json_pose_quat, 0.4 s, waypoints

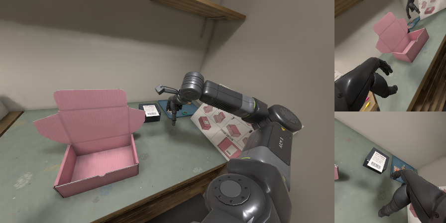R 390 -457 143, 0 0 -100, 77 -63 0, 96, tips 15 -12 123, 24 105 124, 6 106 126, -10 41 66, -22 39 60. L 433 142 118, 18 -27 -95, -51 80 -32, 40, tips 15 -20 125, 21 -75 125, 5 -75 125, -9 -38 58, -21 -38 54. Base. Head -50 26. Camera 153 -72 458, 47 -69 -55, -76 -64 15
{"right": {"position": [0.390, -0.457, 0.143], "rotation": [0.000, 0.904, 0.427, -0.001], "gripper": 0.096, "thumb": [0.015, -0.012, 0.123], "index": [0.024, 0.105, 0.124], "middle": [0.006, 0.106, 0.126], "ring": [-0.010, 0.041, 0.066], "little": [-0.022, 0.039, 0.060]}, "left": {"position": [0.433, 0.142, 0.118], "rotation": [0.049, -0.278, 0.947, -0.156], "gripper": 0.040, "thumb": [0.015, -0.020, 0.125], "index": [0.021, -0.075, 0.125], "middle": [0.005, -0.075, 0.125], "ring": [-0.009, -0.038, 0.058], "little": [-0.021, -0.038, 0.054]}, "base": [0.000, 0.000, 0.000], "head": [-0.880, 0.459]}

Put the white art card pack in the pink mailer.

{"right": {"position": [0.458, -0.594, 0.117], "rotation": [0.002, 0.926, 0.378, 0.000], "index": [0.023, 0.105, 0.124], "ring": [-0.010, 0.040, 0.065], "little": [-0.021, 0.039, 0.059]}, "left": {"position": [0.433, 0.141, 0.118], "thumb": [0.015, -0.019, 0.125], "little": [-0.020, -0.038, 0.054]}}
